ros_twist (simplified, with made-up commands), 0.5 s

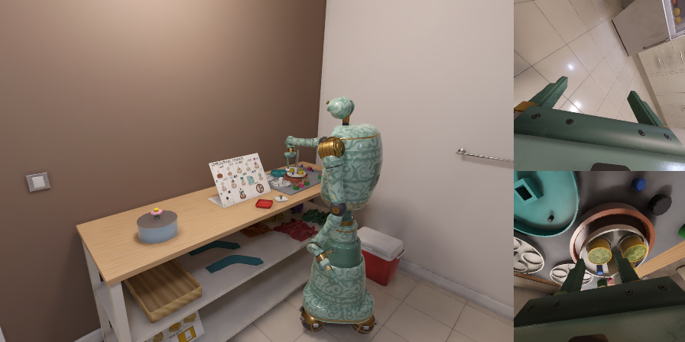R 536 -348 965, -23 24 -94, -75 -66 1, 53. L -77 325 589, -75 26 -60, -18 80 57, 110. Base. Camera -395 1623 1621, 52 -80 -30, -84 -54 0

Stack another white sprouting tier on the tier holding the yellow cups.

right_twist: {linear: {x: 0.112, y: 0.096, z: 0.065}, angular: {x: -0.46, y: -0.58, z: 0.61}}
right_gripper: {position: 0.046}
left_twist: {linear: {x: 0.000, y: 0.000, z: 0.000}, angular: {x: 0.00, y: 0.00, z: 0.00}}
left_gripper: {position: 0.110}
cmd_vel: {linear: {x: 0.000, y: 0.000}, angular: {z: 0.000}}
